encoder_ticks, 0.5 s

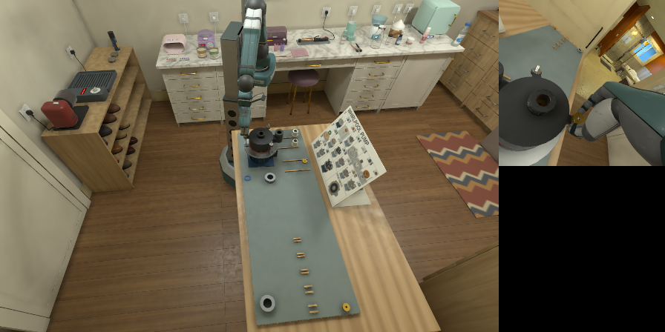R joints 87 27 104 12 0, 110 -592 1075, 0 0 -100, 6 -100 0, 13, tips 17 27 125, 15 67 126, 7 44 72. Torso joints 720. Base. Camera 317 -1447 1921, -14 61 -78, 98 21 0
3033,2358,3231,2181,2050,13,17,27,125,15,67,126,7,44,72,720,0,0,2048

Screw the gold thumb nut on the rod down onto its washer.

3034,2358,3232,2182,2050,5,-1,34,124,31,60,125,7,44,71,720,0,0,2048
